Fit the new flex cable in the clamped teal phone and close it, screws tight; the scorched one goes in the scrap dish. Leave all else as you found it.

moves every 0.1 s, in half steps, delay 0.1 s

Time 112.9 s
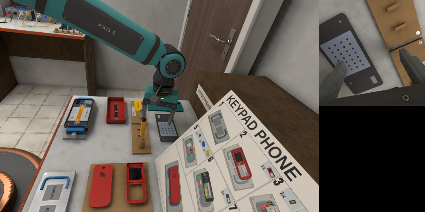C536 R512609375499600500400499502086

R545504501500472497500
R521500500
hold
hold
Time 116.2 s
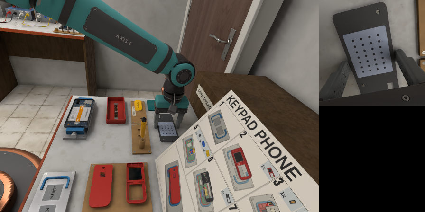C536 R520614376502600499401502485075

R499498498500500500496
hold
R497488500
R496472498
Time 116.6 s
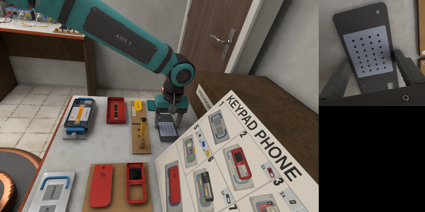C536 R520614376502600499401502485071

R477458498
R445450497500500500506
R407452498
R378460499501500502500
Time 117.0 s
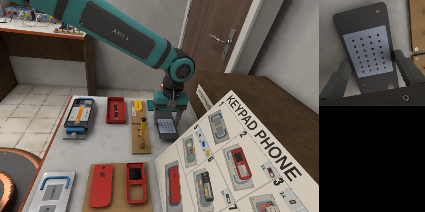C536 R518610376502600499401502485071

R360468499
R353476497
R350478496
R348480498
